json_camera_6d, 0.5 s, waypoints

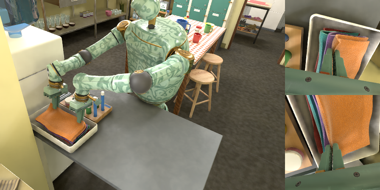R -460 59 1103, -19 88 44, -48 31 -82, 4. L -311 124 1038, -19 88 44, -47 31 -83, 4. Base. Camera 816, 11 -81 -58
{"right": {"position": [-0.460, 0.059, 1.103], "rotation": [0.855, 0.371, -0.362, -0.481, 0.307, -0.821], "gripper": 0.004}, "left": {"position": [-0.311, 0.124, 1.038], "rotation": [0.861, 0.368, -0.351, -0.470, 0.312, -0.826], "gripper": 0.004}, "base": [0.000, 0.000, 0.000]}

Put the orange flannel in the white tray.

{"right": {"position": [-0.458, 0.057, 1.105], "rotation": [0.855, 0.370, -0.364, -0.488, 0.337, -0.805], "gripper": 0.019}, "left": {"position": [-0.310, 0.123, 1.040], "rotation": [0.861, 0.368, -0.351, -0.475, 0.334, -0.814], "gripper": 0.017}, "base": [0.000, 0.000, 0.000]}
